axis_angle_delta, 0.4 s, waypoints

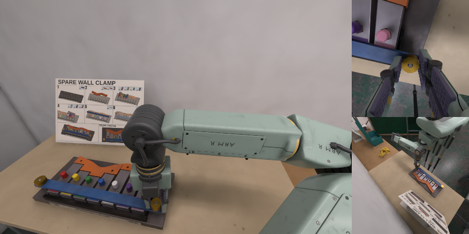R 424 146 77, -1 0 -100, 38 -93 0, 28. Base. Camera 241 28 482, 80 27 -54, 32 -95 0

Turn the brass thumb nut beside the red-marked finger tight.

position: 0.0 0.0 0.0; rotation: 0.00 0.00 -1.00 1.0; gripper: 3.9
base: 0.0 0.0 0.0
